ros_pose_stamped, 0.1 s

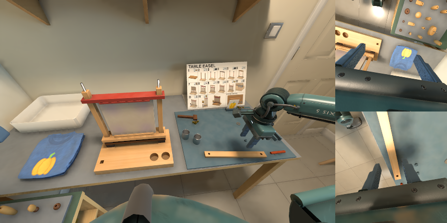R 372 -396 136, 1 0 -100, 98 -18 1, 47. L 290 300 409, 0 0 -100, 0 100 0, 110. Base. Camera 112 -14 575, 74 -13 -66, -17 -99 0
right_pose: {position: {x: 0.3724, y: -0.3960, z: 0.1364}, orientation: {x: 0.767, y: 0.641, z: 0.002, w: 0.002}}
right_gripper: {position: 0.0473}
left_pose: {position: {x: 0.2902, y: 0.3005, z: 0.4092}, orientation: {x: -0.001, y: 1.000, z: 0.000, w: 0.000}}
left_gripper: {position: 0.1100}
base: {forward: 0.0000, left: 0.0000, turn_left: 0.000}

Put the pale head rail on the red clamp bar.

right_pose: {position: {x: 0.3723, y: -0.3970, z: 0.1054}, orientation: {x: 0.768, y: 0.641, z: 0.002, w: 0.002}}
left_pose: {position: {x: 0.2903, y: 0.3004, z: 0.4092}, orientation: {x: -0.001, y: 1.000, z: 0.000, w: 0.000}}
base: {forward: 0.0001, left: 0.0001, turn_left: 0.000}
